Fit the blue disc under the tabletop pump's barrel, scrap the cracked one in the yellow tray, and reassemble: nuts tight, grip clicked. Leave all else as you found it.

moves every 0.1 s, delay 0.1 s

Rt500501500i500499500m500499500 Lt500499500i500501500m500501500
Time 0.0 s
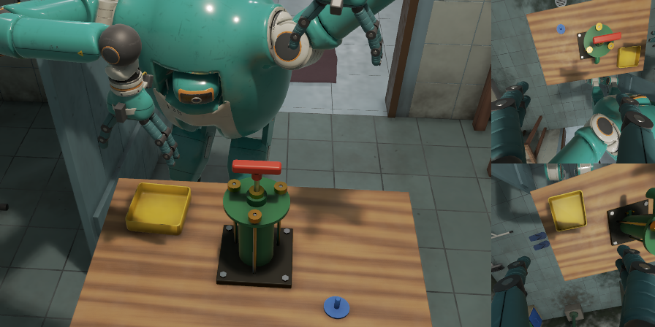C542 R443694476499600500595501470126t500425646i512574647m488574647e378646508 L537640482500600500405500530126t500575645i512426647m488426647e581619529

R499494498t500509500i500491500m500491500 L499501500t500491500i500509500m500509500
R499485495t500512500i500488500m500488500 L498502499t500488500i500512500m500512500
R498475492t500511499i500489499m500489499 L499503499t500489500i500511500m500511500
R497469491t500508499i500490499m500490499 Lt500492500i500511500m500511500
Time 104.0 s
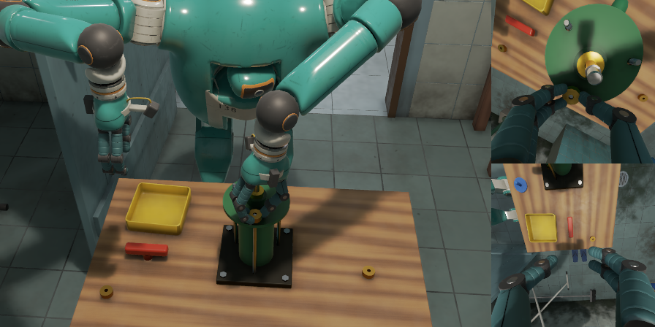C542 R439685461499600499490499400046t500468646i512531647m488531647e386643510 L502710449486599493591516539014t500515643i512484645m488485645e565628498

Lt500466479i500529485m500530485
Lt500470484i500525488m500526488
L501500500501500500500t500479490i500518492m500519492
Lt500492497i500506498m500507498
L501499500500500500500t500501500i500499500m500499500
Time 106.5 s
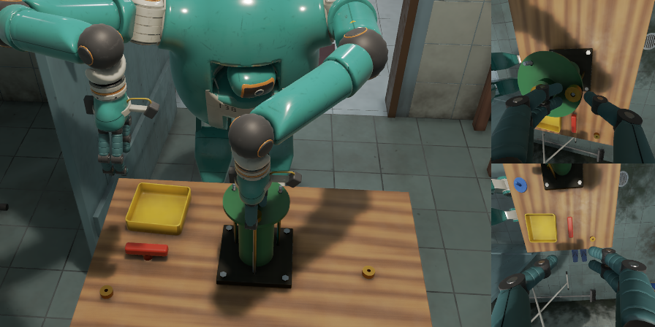C542 R439685461499600499490499400046t500468646i512531647m488531647e386643510 L501707448505597522475522406032t500525645i512476646m488476646e551648489

L498502502498561502500
L499502503498560502500
L499502502499560502500e510493502
L499502502500560503500
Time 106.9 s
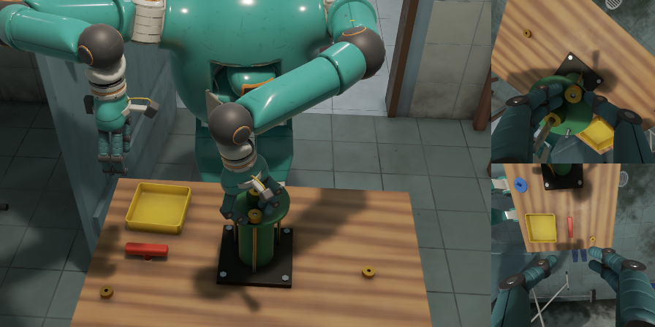C542 R439685461499600499490499400046t500468646i512531647m488531647e386643510 L501708448517598507410518460032t500525645i512476646m488476646e550648489

L500502502500560502500
L501501502500556502500
L501501502501536501500
hold
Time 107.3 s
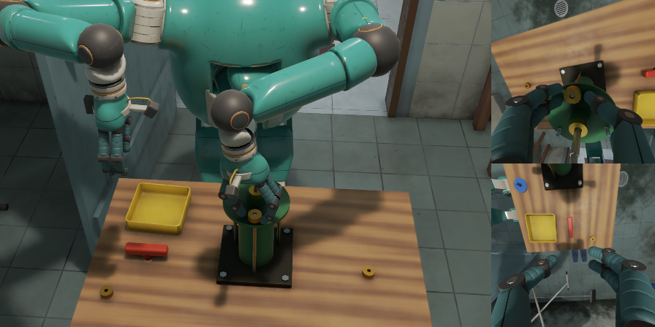C542 R439685461499600499490499400046t500468646i512531647m488531647e386643510 L501709449515599494407516533032t500525645i512476646m488476646e556646489

L499500500500502500500
hold
Lt500496500i500504500m500504500
Li500505500m500505500
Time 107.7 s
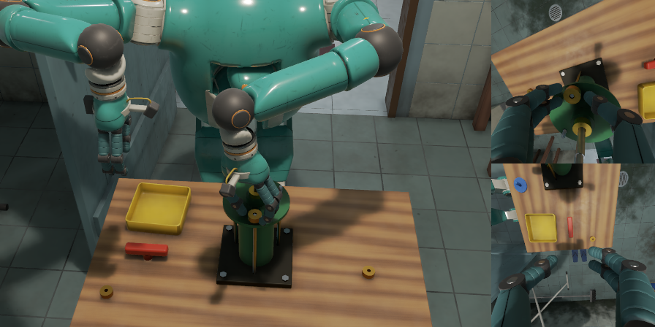C542 R439685461499600499490499400046t500468646i512531647m488531647e386643510 L501709449514599493412516544032t500525645i512476646m488476646e558647489

L500501500500499500500t500496500
L500502500t500496500i500505500m500505500
L500502500500498500500t500496500i500505500m500504500
L500501500500497500500t500496499i500503499m500503499
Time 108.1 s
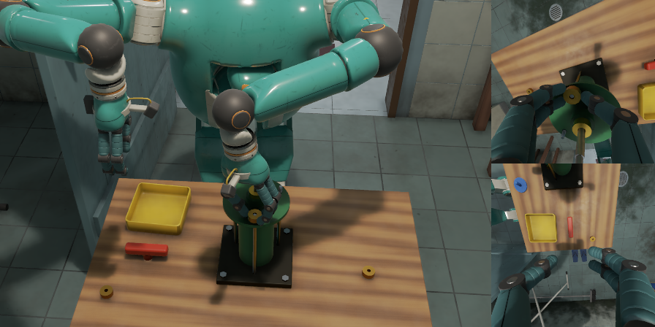C542 R439685461499600499490499400046t500468646i512531647m488531647e386643510 L501710449514599493411516543021t500520645i512482647m488482647e558647489

L500501500500492500500t500485494i500511496m500511496
L500501499500472500500t500476488i500518492m500519492
L500501498500452500500t500481491i500515494m500515494e486499500
L501500498500442500500t500481491i500515494m500515494
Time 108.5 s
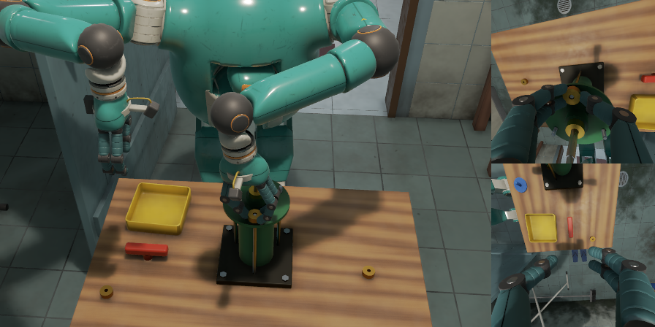C542 R439685461499600499490499400046t500468646i512531647m488531647e386643510 L501710449515599496405516525016t500517644i512484646m488484646e556647489

L501500498500440500500t500480491i500516494m500516494
L502500498500440500500t500478490i500518493m500518493
L502500498500440500500t500475488i500520492m500520492
L502500498499440499500t500474487i500520491m500521491
